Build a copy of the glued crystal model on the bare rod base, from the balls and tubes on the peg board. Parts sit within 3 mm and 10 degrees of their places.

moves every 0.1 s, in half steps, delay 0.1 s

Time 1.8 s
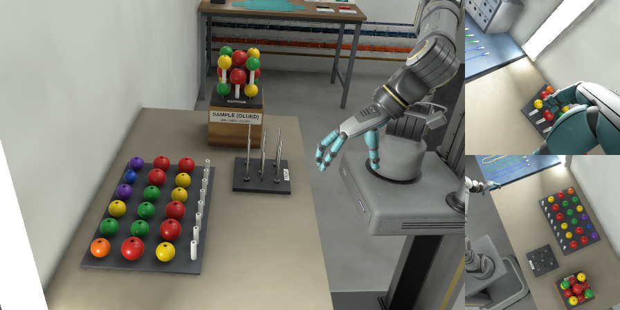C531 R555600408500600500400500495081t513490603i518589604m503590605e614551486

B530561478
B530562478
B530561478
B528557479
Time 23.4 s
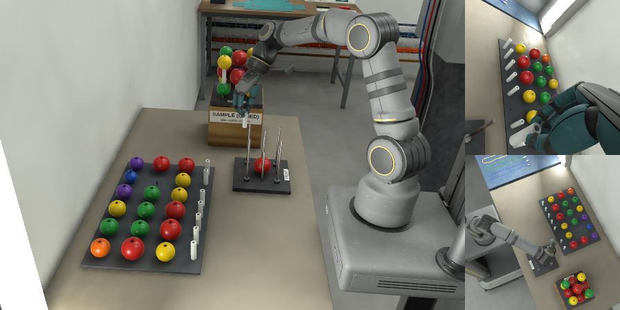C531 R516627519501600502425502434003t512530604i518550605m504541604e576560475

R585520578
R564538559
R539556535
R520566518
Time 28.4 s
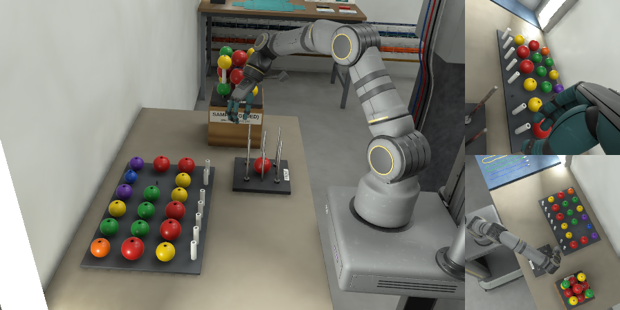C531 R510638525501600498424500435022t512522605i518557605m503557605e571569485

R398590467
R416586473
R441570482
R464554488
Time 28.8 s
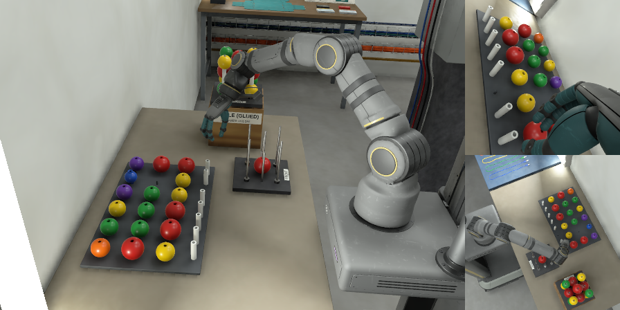C531 R493651520501600499420500440022t513522605i518557605m503557605e562575487

R482532494
hold
R497506500
hold
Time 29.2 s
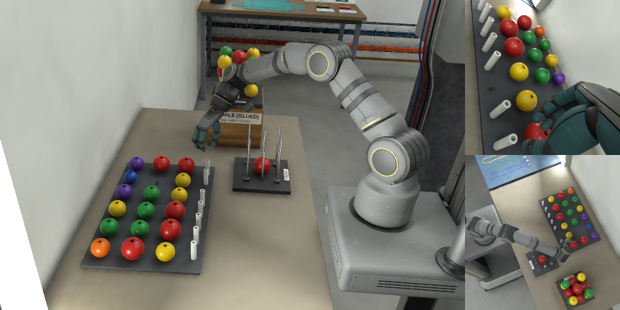C531 R489657519500600500420500440022t513522605i518557605m503557605e559579488

hold
R500500500
R500500500
R500508500
R500516500
R500534500
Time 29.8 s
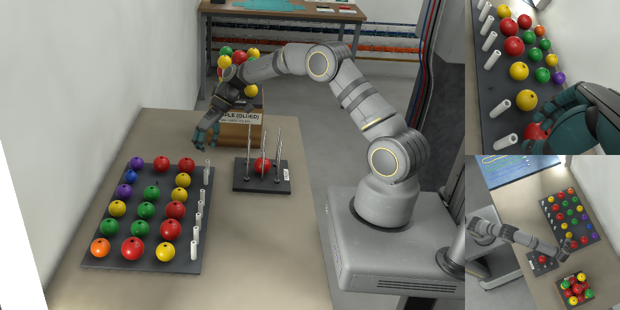C531 R489658519500600500420500440022t513522605i518557605m503557605e559580488

R500550500
R500558500
R500556500t500504500i500497500m500497500
R499544498t500504499m500499500
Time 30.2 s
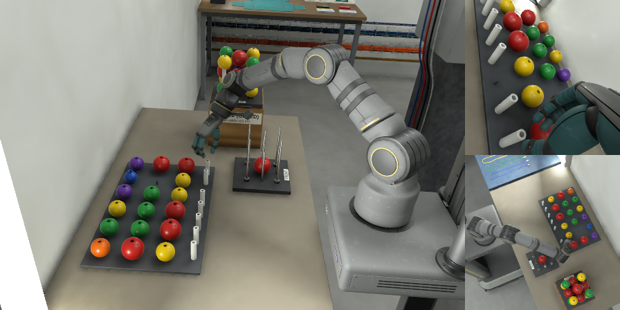C531 R489664519500600500420500440022t513522605i518557605m503557605e558582489

R499530498t501508498i500495499m500498499
R499518498t500501500i500499500m499500500
Rt500503499i500498499m500499500
Rt500504499i500497499m500498500
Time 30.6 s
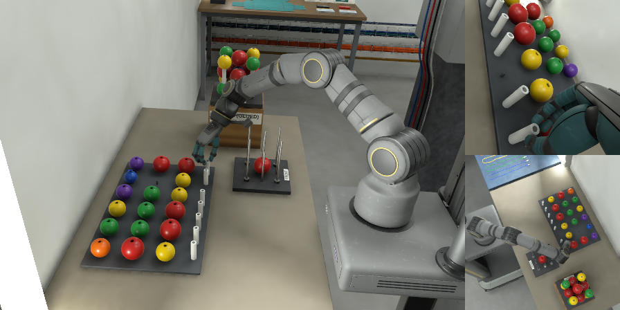C531 R489670519500600500420500440014t513528604i518553605m503555605e558585491

R500500500t500501500i500497500m500496500
Rt500497501i500501501m500496500
Rt500496501i500502500m500496500
Rm500496500
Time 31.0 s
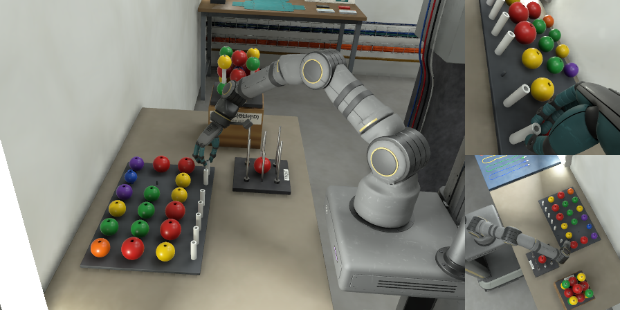C531 R489670519500600500420500440011t513528604i518552605m503552605e558585491

Ri500502500m500496500
Rm500496500
Rm500495500
Rm500495500
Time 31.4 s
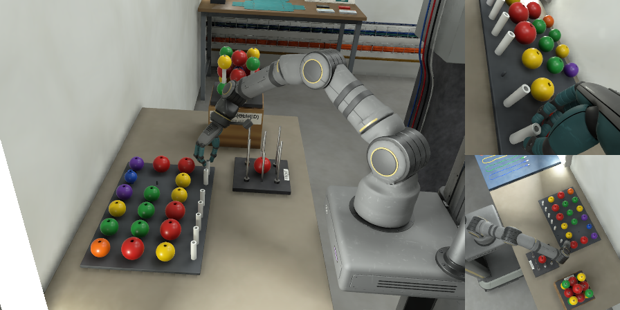C531 R489670519500600500420500440013t513525604i518554605m503547605e558585491

Rt500502500i500499500m501500500
Rt500506499i500496499m500500499
Rt500505500i500496500m500498500
Rt500504500i500496500
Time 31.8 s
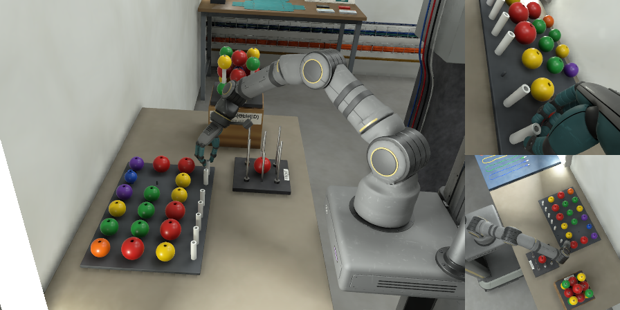C531 R489670519500600500420500440009t513527604i518553605m504544605e558585491

Rt500499500i500501500m500501500
Rt500504498i499498499m500501499
Rt501506498
Ri500496499m500499500
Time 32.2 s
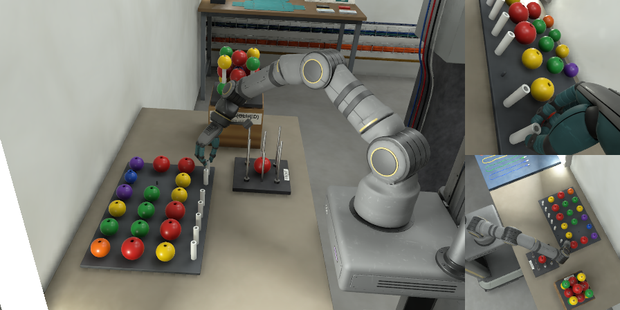C531 R489670519500600500420500440006t513529604i518552605m503543604e558585491

hold
hold
hold
R500492500i499495499
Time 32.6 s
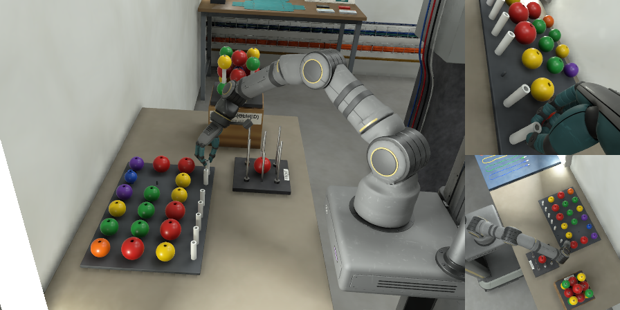C531 R489670519500600500420500440004t513531604i518552605m503543605e558585491

R500482500
R500468500
R500454500
R500432500
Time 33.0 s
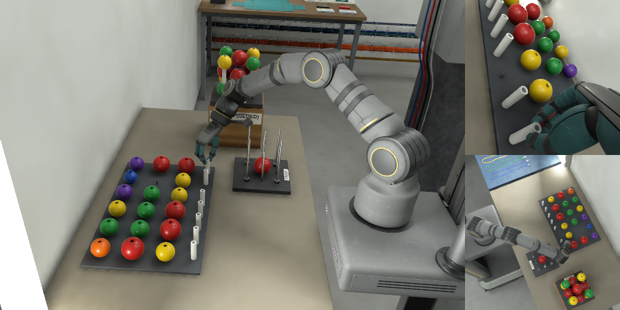C531 R489668519500600500420500440004t513530604i517552605m503542605e558584490

R503412500e511460475
R517394502502502499500
R534386503502506499500
R555382504502514496500
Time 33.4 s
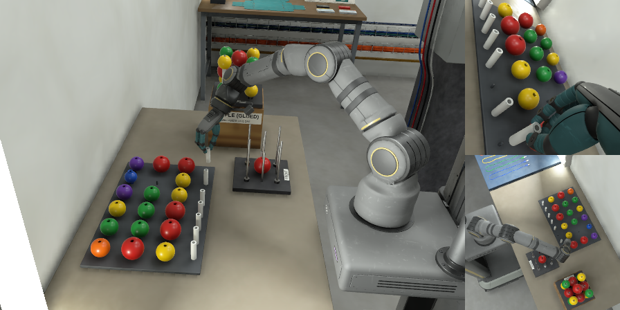C531 R489657519500600500420500440004t513530604i517552605m503542604e560579487

R573382507501522494500
R589388507501526494500
R600396508500530497500
R607418507498528501500
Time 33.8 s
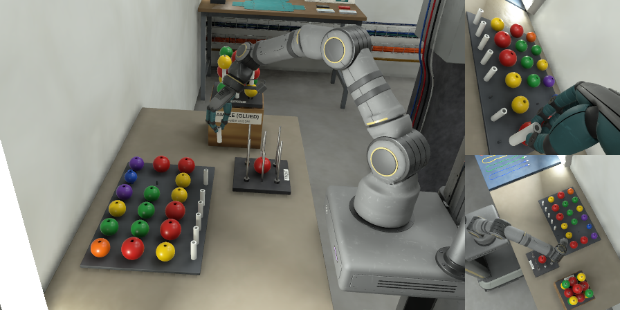C531 R498640520502600501415502447004t513530604i517552605m503542604e567567481

R605440504498526504500
R589474502498520504500
R568506501498514504500
R543536498
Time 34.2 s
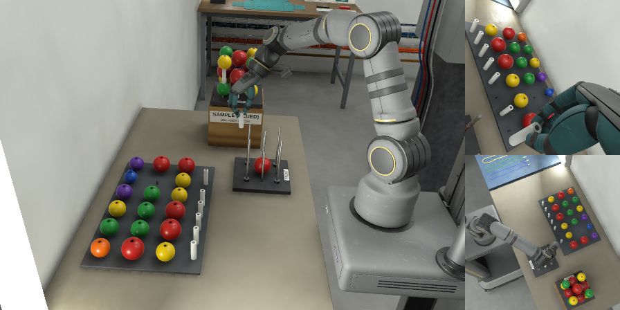C531 R514629521501600501409501460004t513530604i517552605m503542604e578558473

R523556499
R508558501
R503550500
hold
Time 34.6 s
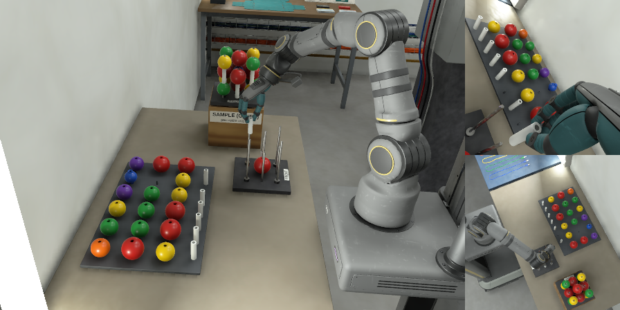C531 R519636521499600500407499463004t513530604i517552605m503542604e580557472

R499516498t500504499i500495498m500499500
hold
hold
hold
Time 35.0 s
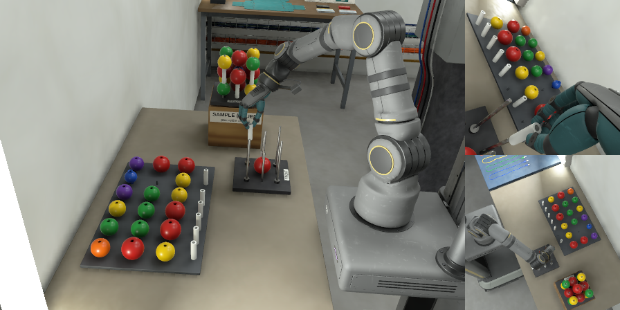C531 R519639521499600500407499463004t512530604i518551605m503542605e579558473

hold
R497506500498500501500
R497514500497500503500
R497520500
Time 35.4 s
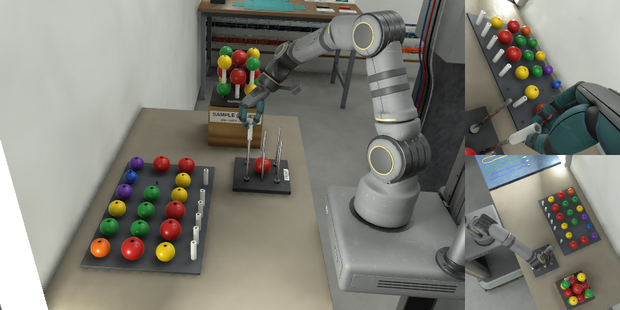C531 R519640521499600500407499463004t512530604i518551605m503542605e579558474

R497522500
R499522498
R500526500
R500536500
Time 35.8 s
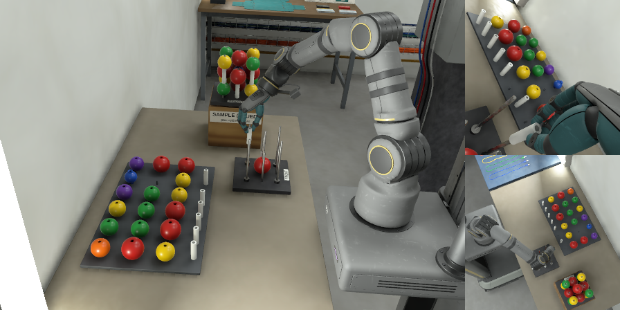C531 R519643520498600499407498462004t512530604i518551605m503542605e578559475

R500550500
R500570500
R500588500
R500596500
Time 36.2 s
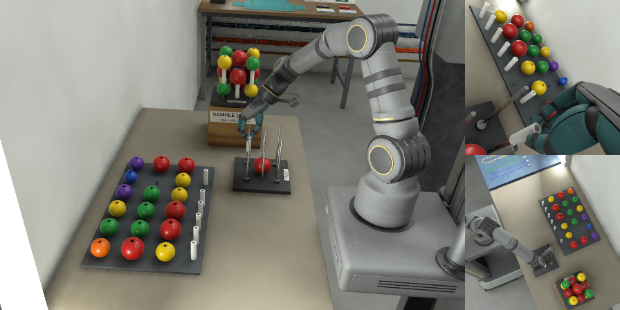C531 R519651520498600499407498463004t512530604i518551605m503542605e577561478

R498594501501500502500
R497576500
R499554498
R499530498
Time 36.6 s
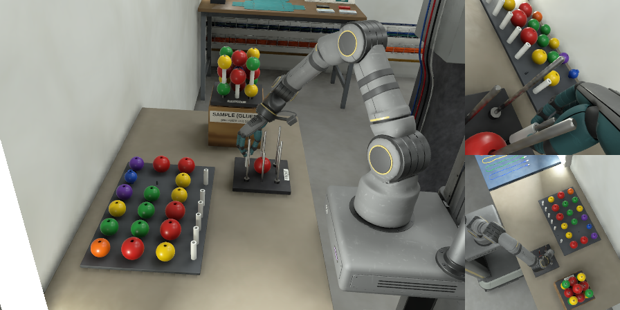C531 R519664521498600499407497462004t512530604i518551605m503542605e575566484

hold
hold
hold
hold
Rt501504499i500497499
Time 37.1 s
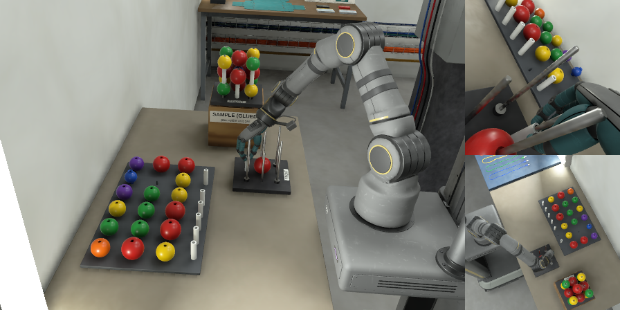C531 R519667520498600499407497463004t512530604i518551605m503542605e574567485

R498496501t500501500i500499500
R498494501t500499500i500501500m500501500
R498490501t500499500i500501500m500502500
R499482498t500498500i500502500m500503500
R499470498t500498500i500503500m500503500
R500446500t500497500i500503500m500504500
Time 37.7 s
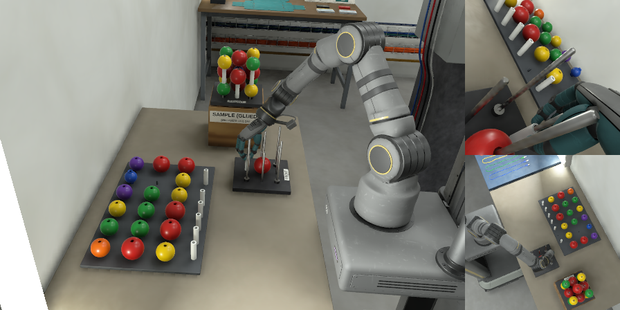C531 R519666521498600499407497463007t512528604i518552605m503543604e574567485

R500422500m500506500
R500394500t501499500i500500501m500508501
R499376498t501499500i500499500m500507501
R495378494i500499500
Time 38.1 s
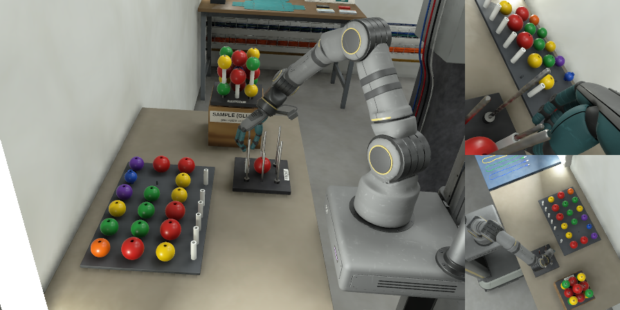C531 R519656521498600499407497463015t512525604i518555605m503550605e576563481

R487394487t500497500i500501500m500504500
R468422464499502498500t500497500i500503500m500504500
R448450440500504500500t500497500
R426480413500506500500
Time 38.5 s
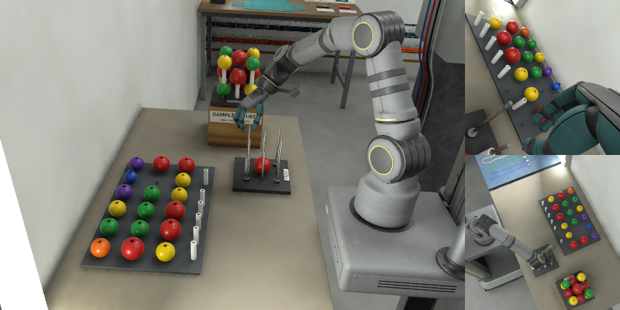C531 R518639519498600499407498463020t512523604i518555605m503556605e579558473

R413508395500506500500
R409534386500508500500
R407552385500508500500
R410568388500508497500
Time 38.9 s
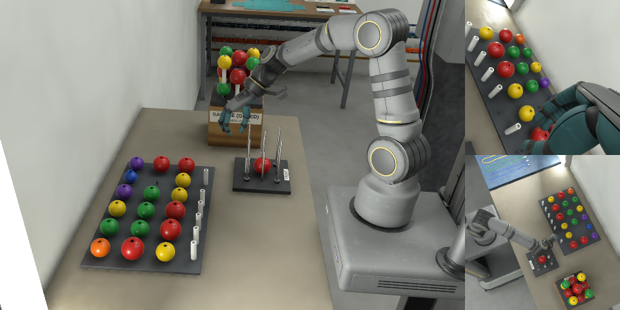C531 R506638505498600499406498466023t512522604i518557605m503557605e578556467

R415576391500508497500
R425580403502506496500
R438576419
R454562442
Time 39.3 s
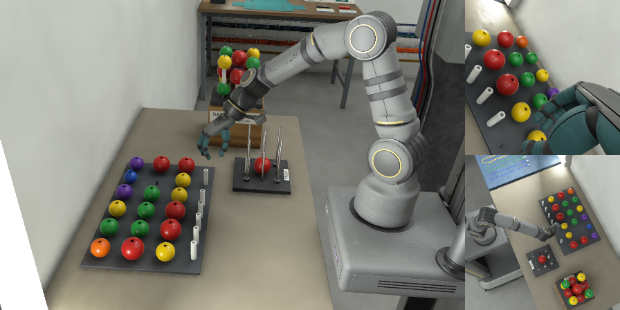C531 R493649489500600499405499469023t512522604i518557605m503557605e572558466

R471548465
R483530480
hold
R497506497
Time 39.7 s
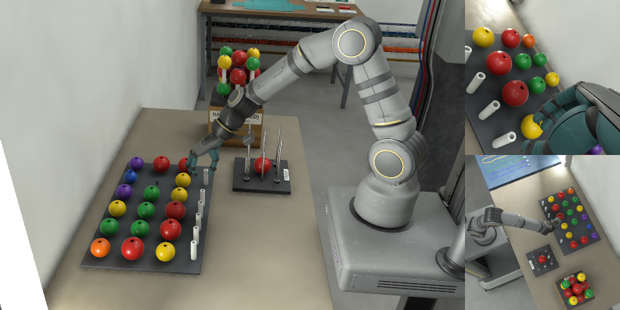C531 R487657482500600500405500470023t512522604i518557605m503557605e567561468

hold
hold
R500506500
R500516500
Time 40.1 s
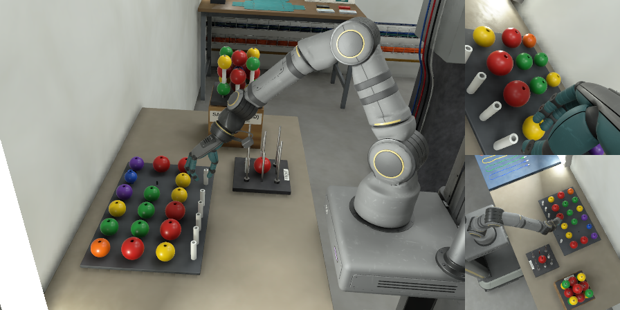C531 R487658481500600500405500470023t512522604i518557605m503557605e566561468

R500534500
R500550500500502500500
R498556501
R500556500t500502500i500498500m500497500
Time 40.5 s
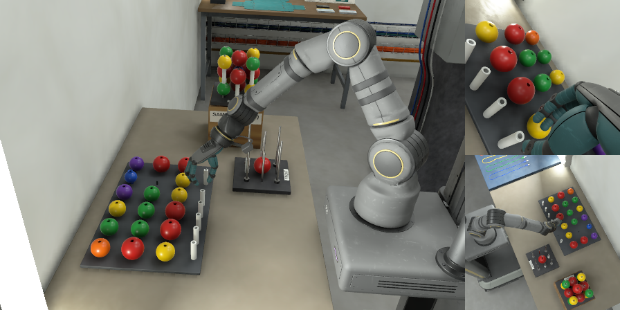C531 R487663481500600500404500471023t512522604i518557605m503557605e565562470

R500544500i500499500m500499500
R501532502500500500500t501506499i500496499m500498499
Rt500501500i500499500m500499500
Rt500502500i500498500m500498500
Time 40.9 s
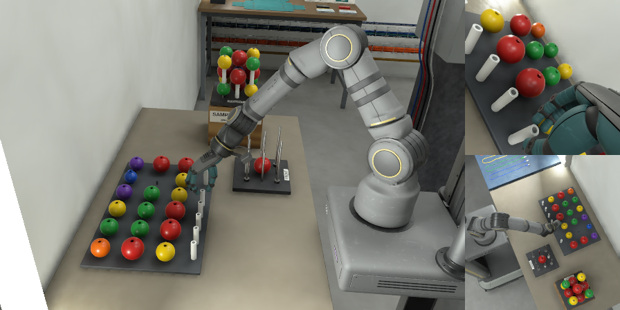C531 R487669481500600500404500471017t513525604i518554605m503555605e563566474

Rt500499501i500500501
Rt500501500i500499500
Rt500506499i500496499m500498499
Rt500504500i500495500m500495500
Rt500503500
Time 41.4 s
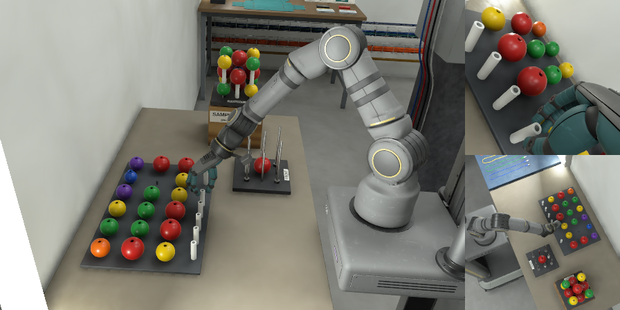C531 R487670481500600500404500471014t513526604i518553605m503553605e562566475

Rt500497500i500502500
Rm500495500
Rt500498500m500495500
Rm500495500
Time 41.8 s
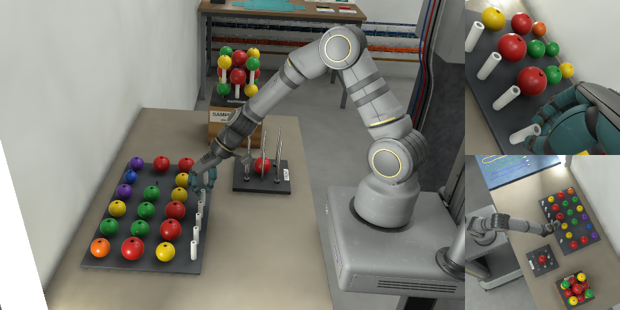C531 R487670481500600500404500471011t513526604i518552605m503548605e562566475

Rm500499500
Rt500505499i500497499m500500499
Rt500502500i500499500m500498500
Rt500504500i500497500m500497500
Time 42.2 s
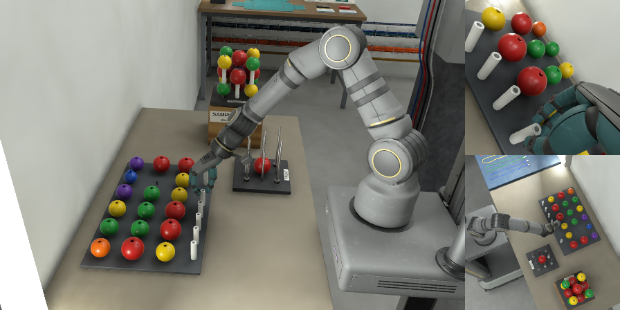C531 R487670481500600500404500471008t513528604i518552605m503544605e562566475

hold
Rt500504500i500496500
Rt500502500i500499500
Rt501506498i500497499m500498499
hold
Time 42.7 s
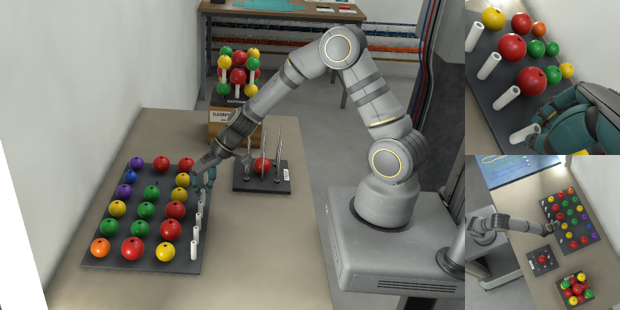C531 R487670481500600500404500471005t513529605i518551605m503542605e562566475

Rt501507498i499495498m500497499
hold
Rt501505499
hold
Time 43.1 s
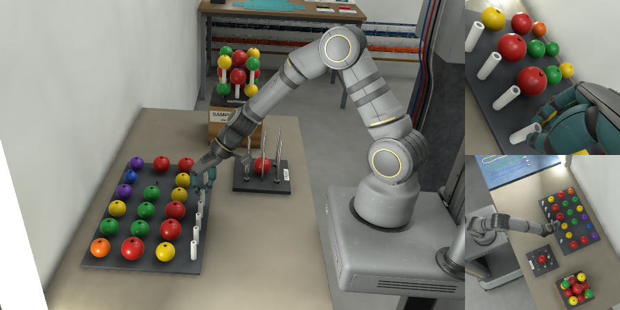C531 R487670481500600500404500471002t513531604i517551605m503539604e562566475

hold
R498490501
R498480501
R498462501
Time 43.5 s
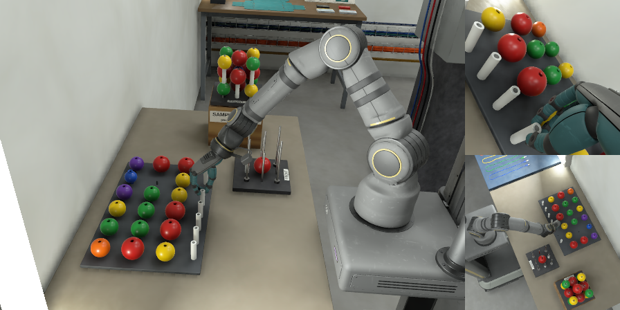C531 R487670481500600500404500471002t513530604i517551605m503539604e562566475

R500448500
R501426502
R507408502502502499500
R526396515505510496500
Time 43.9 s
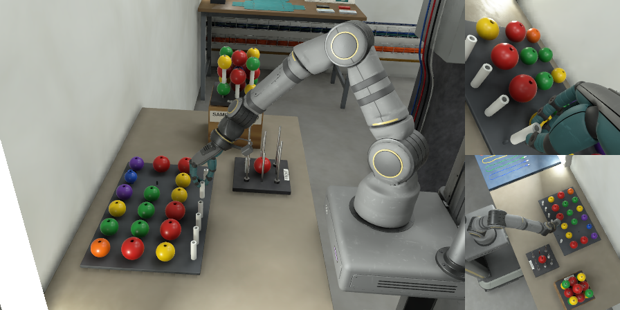C531 R487662482500600500404500471002t513530604i517551605m503539604e564563471

R547392529506516492500
R570392544508524491500
R587394555508530491500
R600400565505534493500
